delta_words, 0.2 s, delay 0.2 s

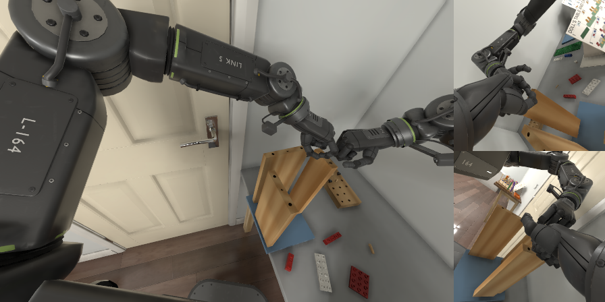R 279 329 261, -29 96 -2, -95 -28 14, 0, tips 62 72 57, 17 35 54, 5 34 54, -8 32 49, -17 32 46. L 213 304 273, 22 98 0, -91 20 37, 0, tips 25 -49 92, 20 -56 92, 5 -34 54, -8 -31 50, -18 -31 46. Base. Camera 1401, 0 73 68, 100 0 0

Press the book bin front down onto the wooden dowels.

R left 1 down 5 near 12 tipaway 3 ccw 5 tipright 5t500500500i500500500m500500499r499500500l500500500 L right 26 down 30 away 29 tipnear 4 ccw 4 tipleft 1t501494497i499503499m500500500r500500500l500500500 B500500500
